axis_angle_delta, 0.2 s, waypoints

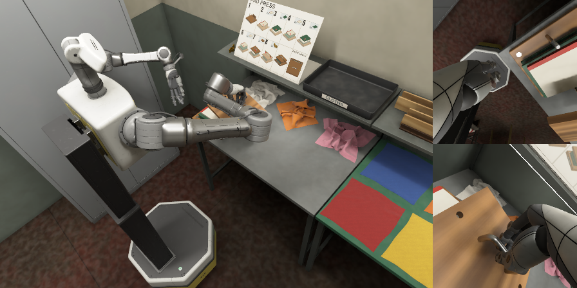R 630 -85 995, -2 -7 -100, 100 3 -3, 3, tips 17 41 133, 25 60 135, 7 60 135, -12 58 131. L 513 180 1016, -10 -95 -30, 23 -31 92, 19, tips 30 -105 101, 28 -152 109, 6 -128 133, -19 -156 105. Base. Camera -156 -923 2050, 38 53 -76, 70 -70 -14

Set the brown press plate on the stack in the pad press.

right position: 0.2 4.1 0.2; rotation: 0.08 -0.05 1.00 3.5; gripper: 0.0; thumb: -0.4 2.9 -1.3; index: -0.2 -1.2 -0.5; middle: -0.2 -1.3 -0.7; ring: 0.0 -0.3 -0.1
left position: 0.0 0.0 0.0; gripper: 1.9; thumb: 0.0 0.1 0.0; index: 0.1 -0.3 -0.4; middle: 0.0 0.0 0.0; ring: 0.0 0.0 0.1
base: 0.0 0.0 0.0
